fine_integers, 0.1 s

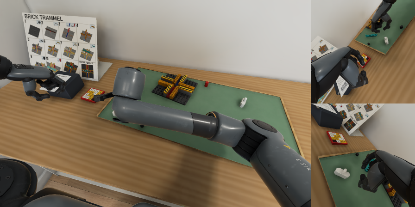R 475 216 59, 8 4 -100, 89 44 9, 7, tips 17 30 108, 25 63 109, 6 43 75, -13 40 66. L 380 458 124, 0 0 -100, -90 44 0, 7, tips 17 -30 108, 25 -63 109, 6 -43 75, -13 -40 66. Base. Camera 127 20 458, 66 16 -73, 24 -97 0
47462,21625,5891,16351,26231,1173,663,1736,2983,10762,2536,6254,10917,560,4338,7472,-1310,4009,6635,37983,45771,12364,-16624,26641,-48,696,1734,-2956,10756,2537,-6259,10907,560,-4345,7492,-1310,-4009,6649,0,0,0

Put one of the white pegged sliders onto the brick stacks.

44535,24500,5778,17996,24830,1394,686,1719,3011,10760,2513,6184,10916,560,4340,7484,-1327,4028,6624,37992,45756,12348,-16623,26642,-56,711,1738,-2939,10759,2521,-6266,10903,560,-4346,7503,-1324,-4022,6615,-3,0,-5
